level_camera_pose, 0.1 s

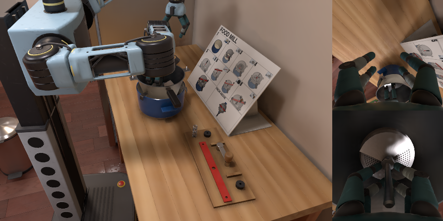R -43 565 908, -5 100 0, -25 -1 -97, 23, tips 18 -19 131, 19 20 131, -19 6 127, -19 -7 127. L 40 445 1145, 0 100 0, 92 0 -40, 52, tips 19 34 131, 19 -34 131, -19 -34 131, -19 34 131. Base. Camera 680, 0 61 79, 100 0 0
R489641477495600500475499403023t500500500i500500500m500500500r500500500 L510611536500600500592500460052t500500500i500500500m500500500r500500500 B500500500

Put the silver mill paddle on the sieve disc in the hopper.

R489641477495600500475499403031t500495500i500505500m500505500r500495500 Lt500501499
